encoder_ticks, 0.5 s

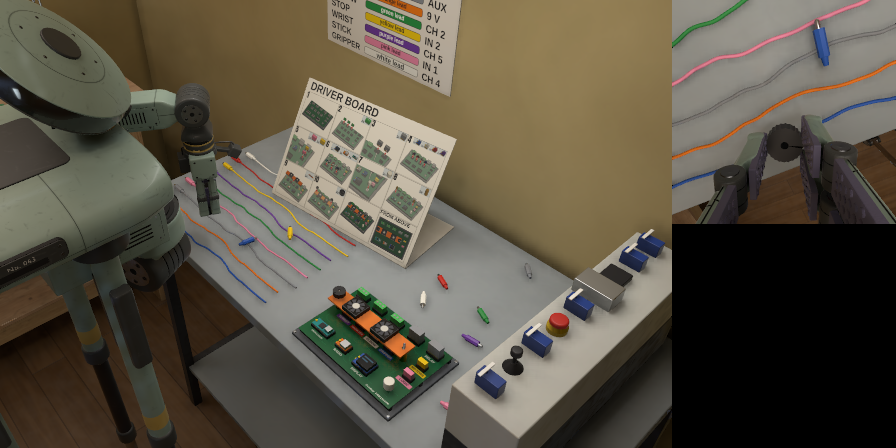R joints -114 110 58 142 54 93 -10, 432 139 106, 1 1 -100, -42 -91 -1, 24. Torso joints 616. Base. Camera -126 -913 995, 51 58 -63, 74 -67 0
755,3297,2705,3659,2658,3104,1938,24,616,0,0,2048

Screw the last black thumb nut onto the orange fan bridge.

1094,3328,2662,3691,2600,3076,1350,14,616,0,0,2048
